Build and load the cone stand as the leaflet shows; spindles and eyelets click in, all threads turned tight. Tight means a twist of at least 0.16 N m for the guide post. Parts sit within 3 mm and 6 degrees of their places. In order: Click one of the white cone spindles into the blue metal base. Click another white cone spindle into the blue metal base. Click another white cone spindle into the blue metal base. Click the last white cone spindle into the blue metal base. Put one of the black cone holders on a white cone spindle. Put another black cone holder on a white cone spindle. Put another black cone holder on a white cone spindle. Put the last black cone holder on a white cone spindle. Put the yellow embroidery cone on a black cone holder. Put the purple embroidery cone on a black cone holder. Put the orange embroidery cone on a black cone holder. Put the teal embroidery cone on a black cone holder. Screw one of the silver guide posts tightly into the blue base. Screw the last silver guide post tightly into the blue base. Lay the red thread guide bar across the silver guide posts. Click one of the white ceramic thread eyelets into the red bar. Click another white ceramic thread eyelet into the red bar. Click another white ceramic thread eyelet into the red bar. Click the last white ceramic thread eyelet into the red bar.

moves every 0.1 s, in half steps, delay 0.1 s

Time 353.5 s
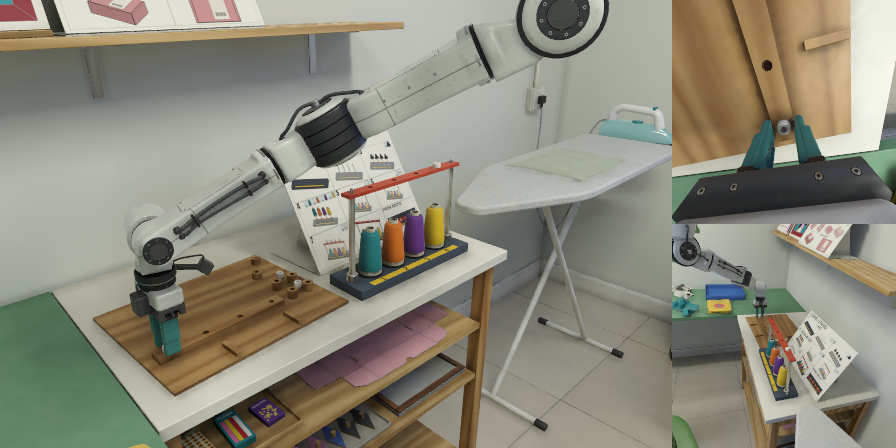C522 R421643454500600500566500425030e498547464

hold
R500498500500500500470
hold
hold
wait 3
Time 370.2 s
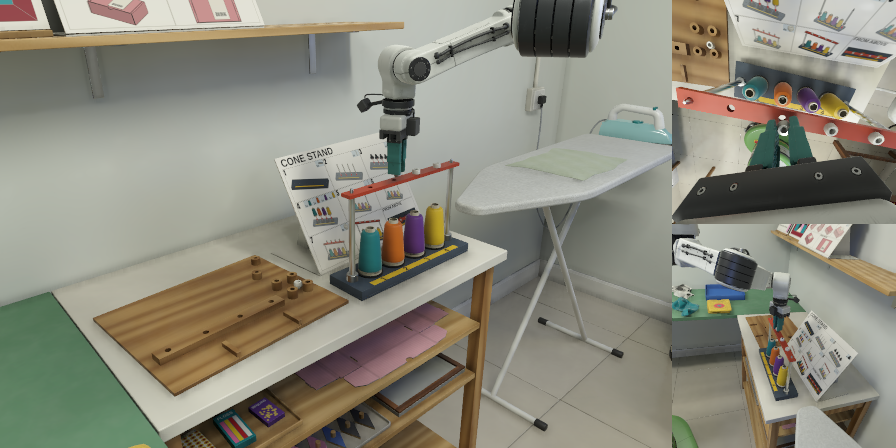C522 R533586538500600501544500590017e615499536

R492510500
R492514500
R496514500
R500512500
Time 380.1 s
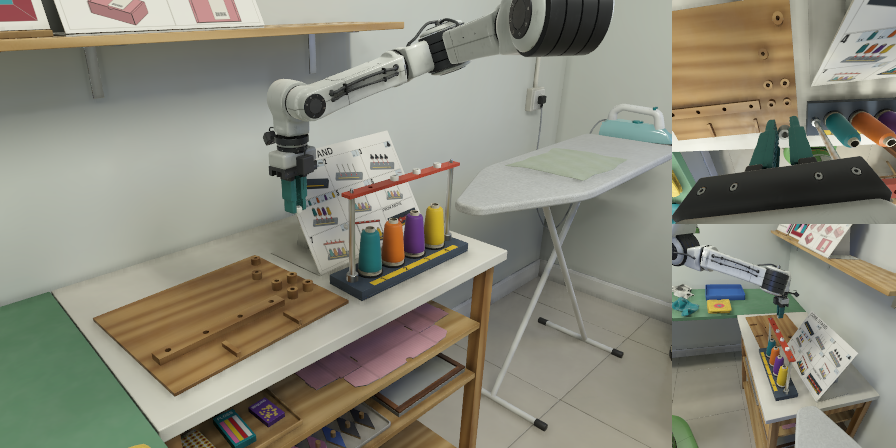C522 R479595518500600500565500576018e559516540

R558426503500494500500e558448515
R584448509e580462513
R602470516498496498500e600474508
R604482522498494498500e608478504
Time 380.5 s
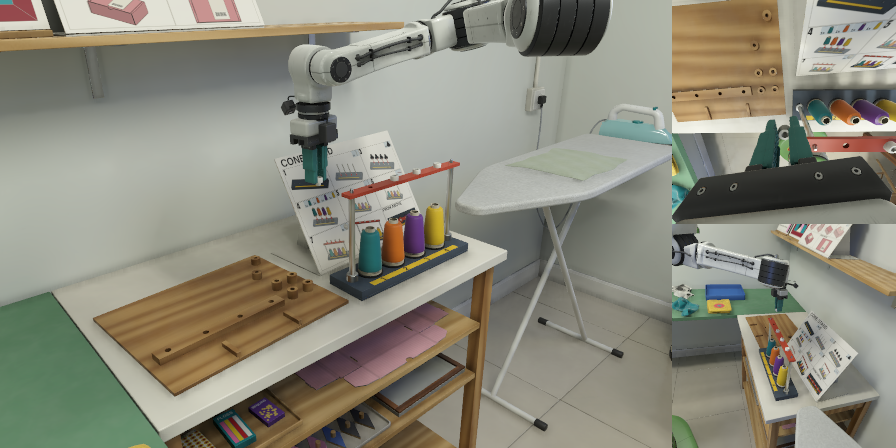C522 R494583520500600500563500578018e575508543

R598496524e600488496
R588508521500498500500e588494493
R570514519e572498489
R556522515
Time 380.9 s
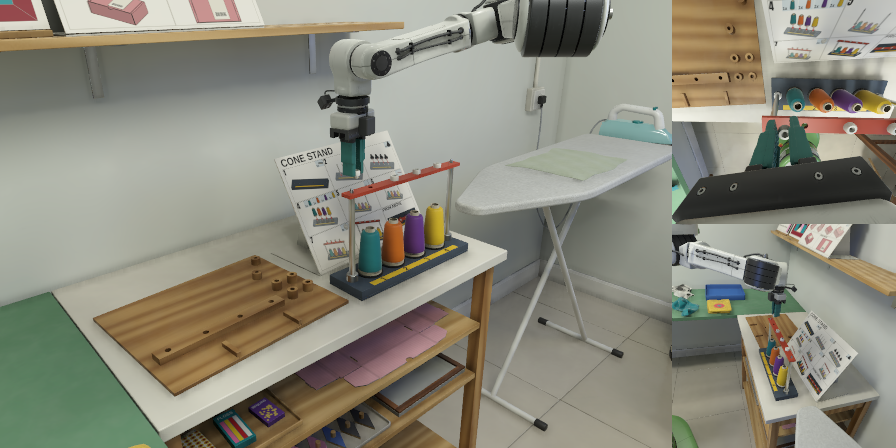C522 R512584524500600500561500579018e595506542

R534516511
R520516508
R510506506
R506502504
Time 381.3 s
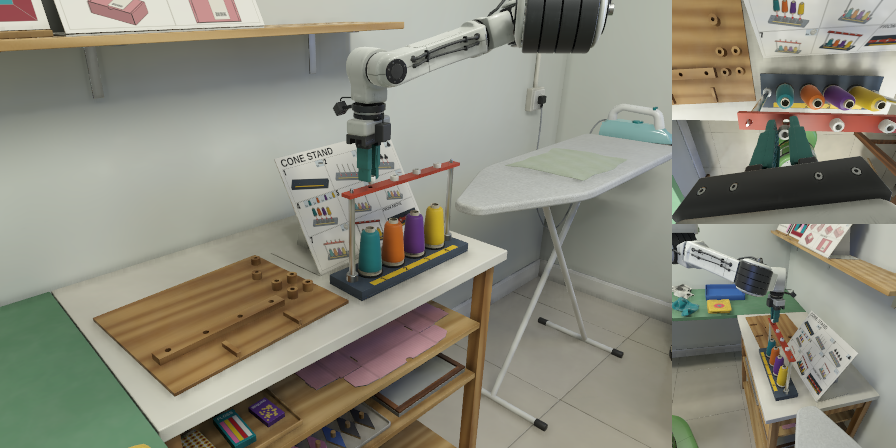C522 R517586526500600500561500579018e599507541

hold
hold
R500500500
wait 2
R496504502
R494508504
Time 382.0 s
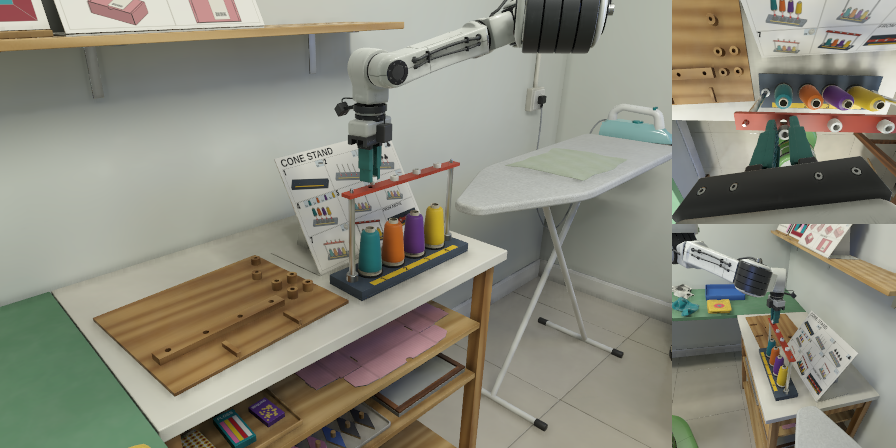C522 R518587527500600500561500579018e600507541

R494512502
R498512500
R500512500
R500512500
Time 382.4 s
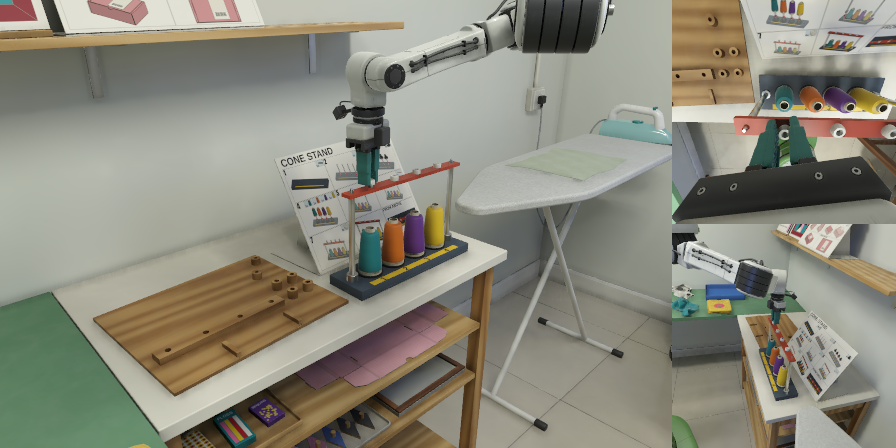C522 R517589527500600500561500579018e599509541

R500508500
hold
hold
R500514500
R500522500
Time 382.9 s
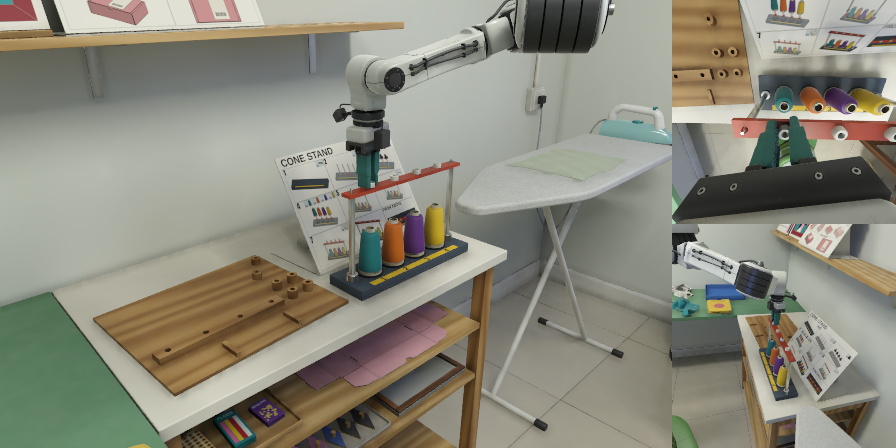C522 R517590527500600500561500579018e599510541

R502522500
R502520500500500500500
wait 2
R500510500
R500500500500500500512
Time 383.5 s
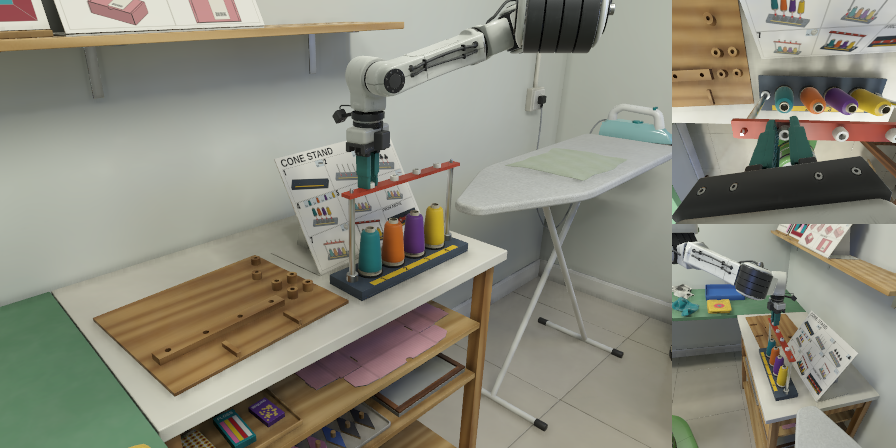C522 R517591527500600500561500579018e599510541

R500498500
hold
hold
hold
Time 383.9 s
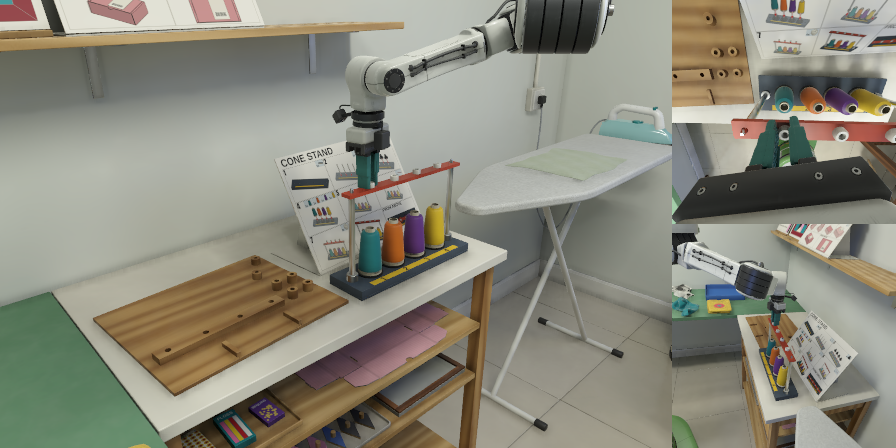C522 R517591527500600500561500579022e599510541

hold
R502498500
R502488500
R502480500
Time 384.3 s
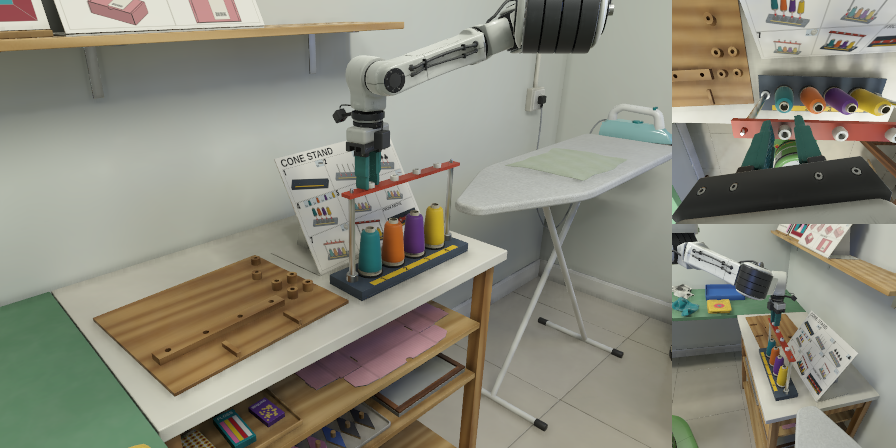C522 R517590527500600500561500579030e599509541

R504480496
R510488492
R508494492
hold
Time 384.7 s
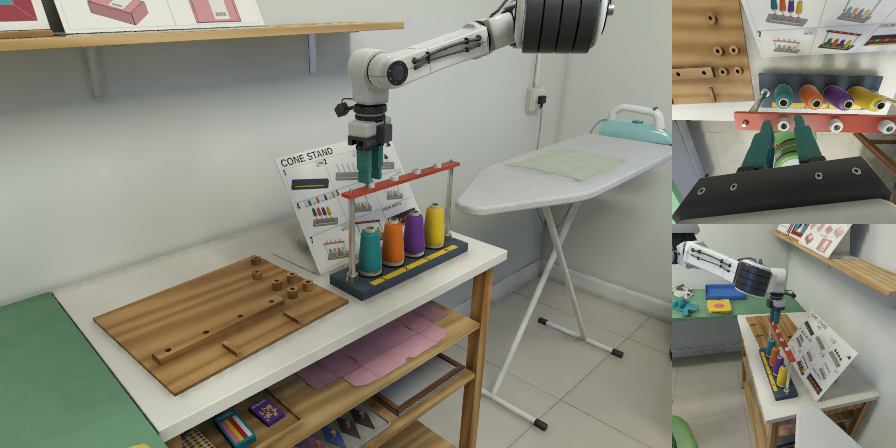C522 R518587526500600500561500579030e600508541

hold
R500500500500500500470
hold
hold
hold
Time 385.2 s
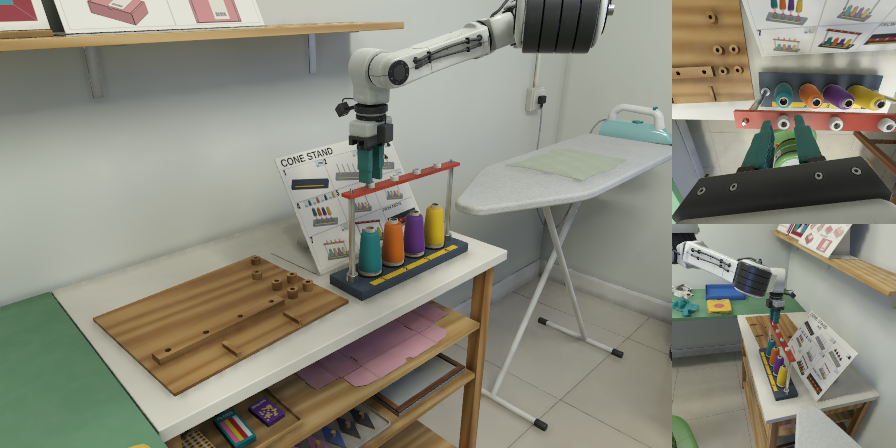C522 R518587526500600500561500579027e601508541

hold
hold
hold
hold
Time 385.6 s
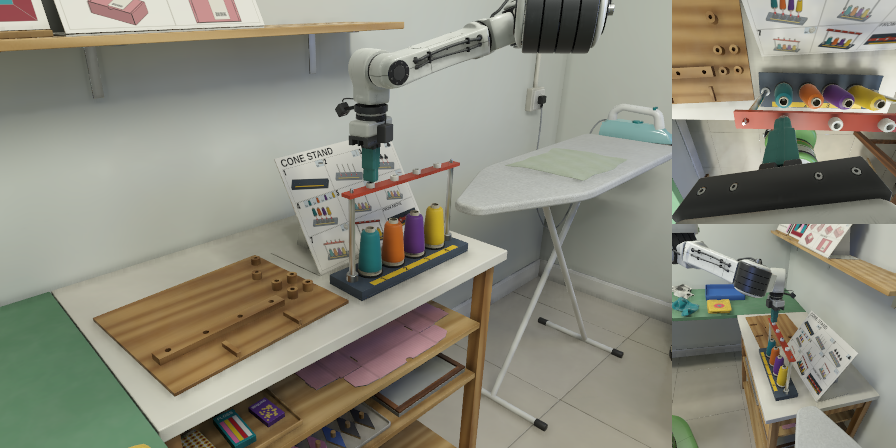C522 R518587526500600500561500579000e601508541

R500500500
R500506500
R500514500
R500518500
R500518500
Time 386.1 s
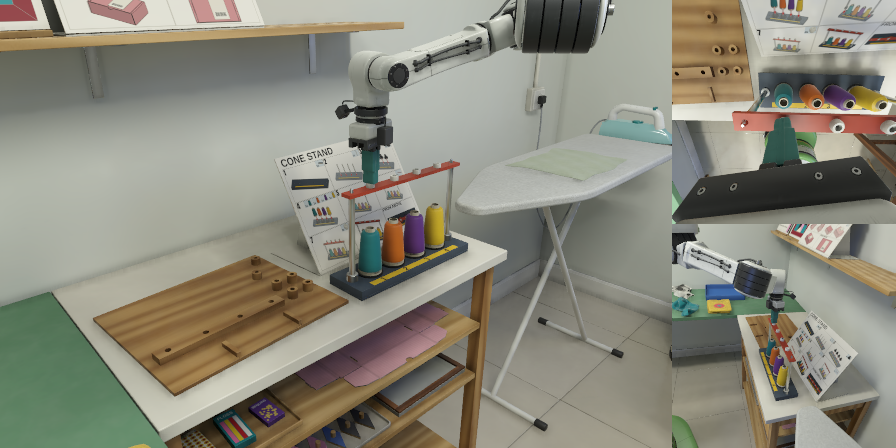C522 R518588526500600500561500579000e600509541

R500526500
R500532500
hold
R502534500
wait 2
R500514500
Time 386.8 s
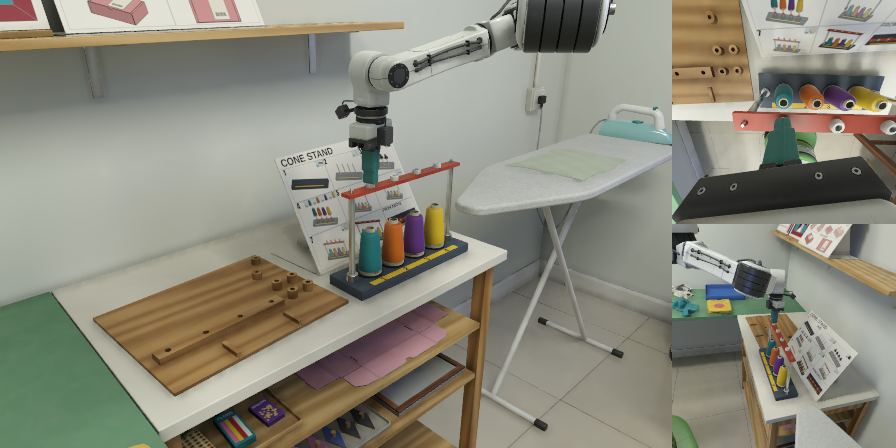C522 R518588526500600500561500579000e600509541

R500496498500500500540
R496480496500500500540
R490464492500500500540
R478454482500500500540
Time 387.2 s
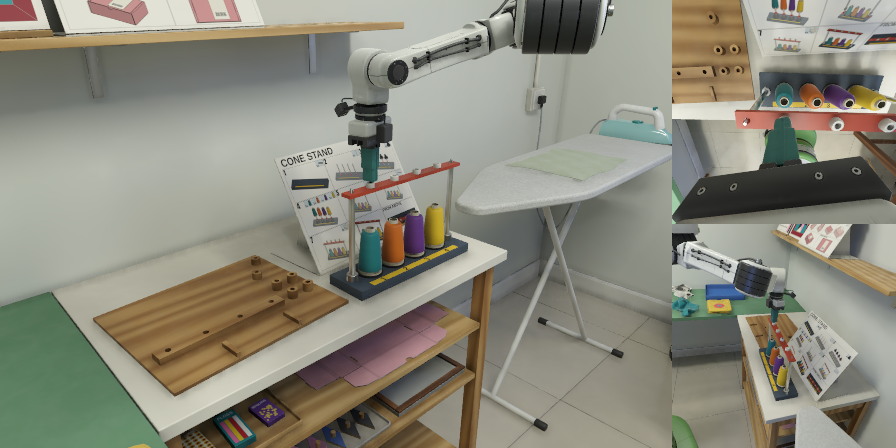C522 R518586526500600500561500579000e600508541

R466448473500500500540
R449442461500500500540
R437440455500500500540
R441442455500500500540e428460507
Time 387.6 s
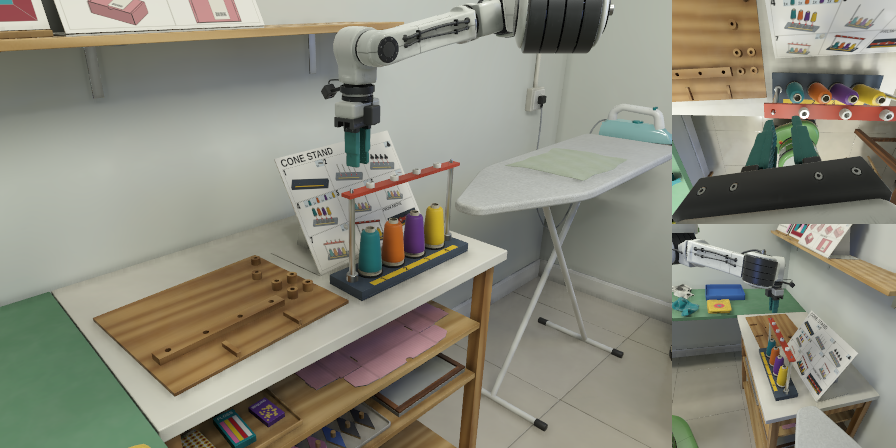C522 R509575519500600500561500579028e593502542

R453448457500500500540
R467458465500500500540
R476472472500500500540
R486486486500500500534
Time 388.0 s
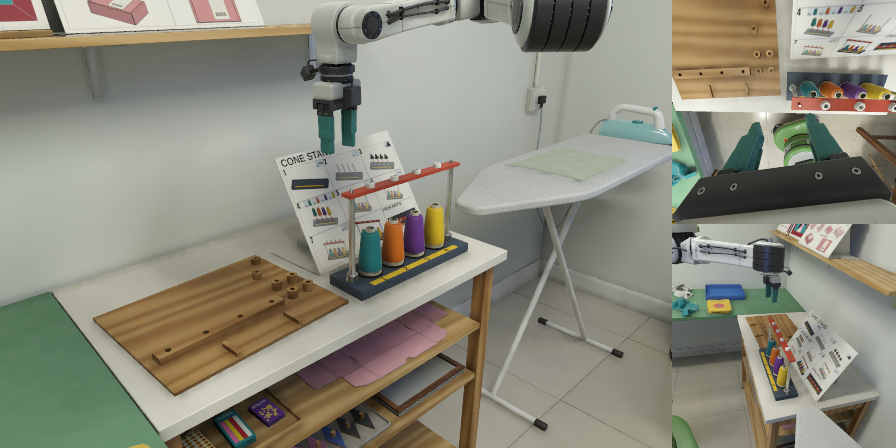C522 R500564511500600500561500579069e579495543

hold
R500500500
hold
hold
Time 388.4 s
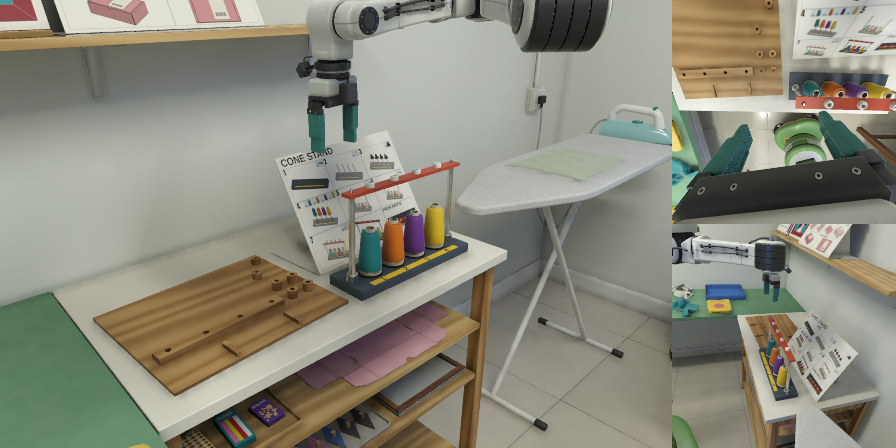C522 R499564510500600500561500579094e578495543

hold
hold
hold
hold
